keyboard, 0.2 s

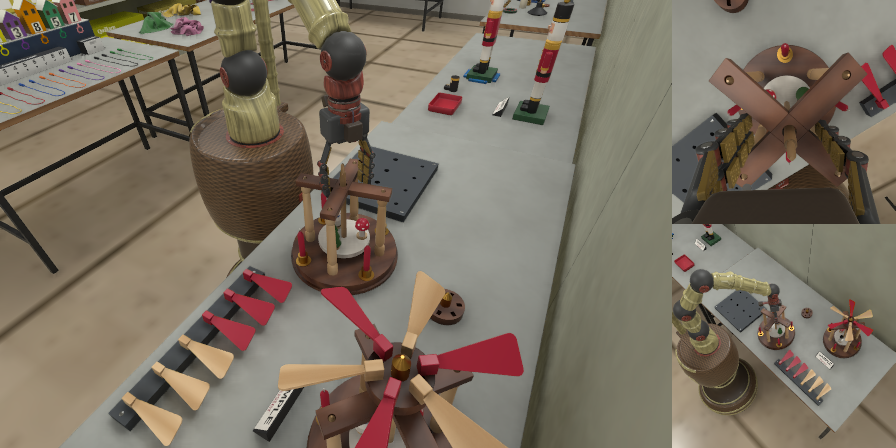R 7 519 727, 0 100 -1, -89 0 -45, 84. Base. Camera 726, -2 66 75, 100 3 0

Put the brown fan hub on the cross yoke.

> z8
